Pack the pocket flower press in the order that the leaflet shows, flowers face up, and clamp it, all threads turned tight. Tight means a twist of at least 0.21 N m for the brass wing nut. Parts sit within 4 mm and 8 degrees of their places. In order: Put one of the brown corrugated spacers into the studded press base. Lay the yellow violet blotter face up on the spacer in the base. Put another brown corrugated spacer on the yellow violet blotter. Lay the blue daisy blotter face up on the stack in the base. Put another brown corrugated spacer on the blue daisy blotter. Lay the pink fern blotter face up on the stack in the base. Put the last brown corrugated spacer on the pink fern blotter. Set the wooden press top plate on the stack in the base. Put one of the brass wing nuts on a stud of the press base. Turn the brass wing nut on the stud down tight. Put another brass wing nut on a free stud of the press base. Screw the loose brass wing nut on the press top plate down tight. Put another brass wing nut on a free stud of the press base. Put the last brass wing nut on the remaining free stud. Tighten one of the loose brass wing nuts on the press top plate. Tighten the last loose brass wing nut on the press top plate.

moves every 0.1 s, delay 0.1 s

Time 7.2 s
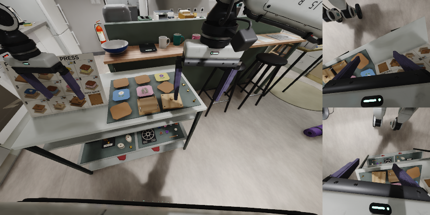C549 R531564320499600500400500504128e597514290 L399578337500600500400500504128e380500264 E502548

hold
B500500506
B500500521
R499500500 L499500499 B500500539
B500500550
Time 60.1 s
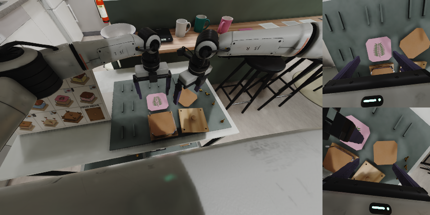C558 R534608340498600507581498558128e603525306 L493610343500600499598500518128e435536296 E490557

R521499521496491498500 L502518502
R513499513498494499500 L500513501
R506500506 L500507500
hold
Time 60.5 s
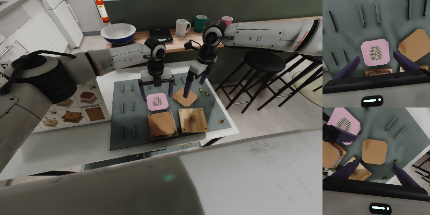C558 R544608350499600500572501569128e603526305 L495618344500600500598500518128e438540296 E490557

hold
hold
hold
L499504500
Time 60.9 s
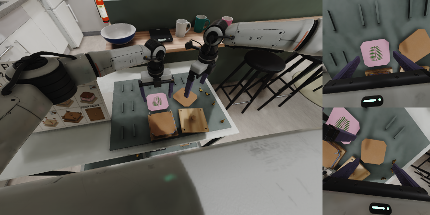C558 R545608350500600500572500569128e603526305 L495619344500600500598500518128e438540296 E490557

L499508500
L499514500
L500516500500500501500
L500514500
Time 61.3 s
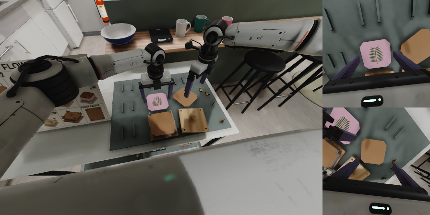C558 R545608350500600500572500569128e603526305 L495623344500600500598500518128e438542296 E490557

L500509499
L500505499
hold
hold
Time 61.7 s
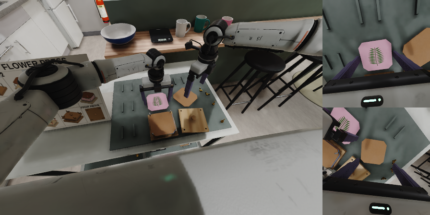C558 R545608350500600500572500569128e603526305 L495626344500600500598500518128e440545295 E490557

L500499501500500500487
hold
L500500500
hold
hold
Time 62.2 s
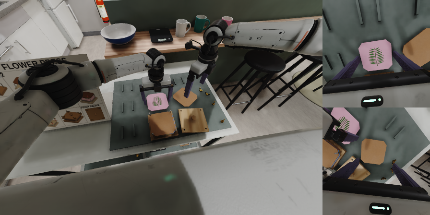C558 R545608350500600500572500569128e603526305 L495626344500600500598500518128e440544295 E490557

hold
hold
hold
hold
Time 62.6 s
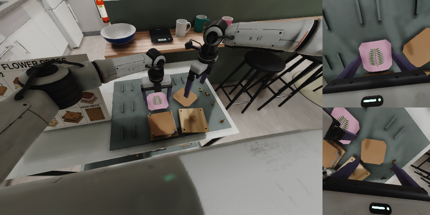C558 R545608350500600500572500569128e603526305 L495626344500600500598500518115e440545295 E490557

hold
L500493500
L500485500
L500472500
